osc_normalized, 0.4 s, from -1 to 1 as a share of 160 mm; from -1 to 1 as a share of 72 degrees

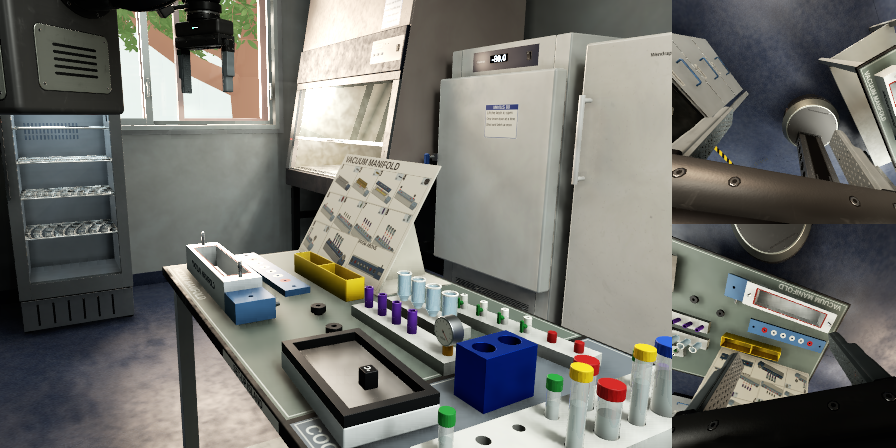R 450 -119 423, 0 0 -100, 22 98 0, 97. L 502 385 452, 0 0 -100, 0 -100 0, 110. Base. Camera -502 -669 362, 94 28 -20, 29 -96 0

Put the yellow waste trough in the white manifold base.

[0.151, -0.262, -0.355, 0.002, -0.001, -0.596, -0.47, 0.000, 0.000, 0.000, 0.000, 0.000, 0.000, -1.00, 0.000, 0.000, 0.000]
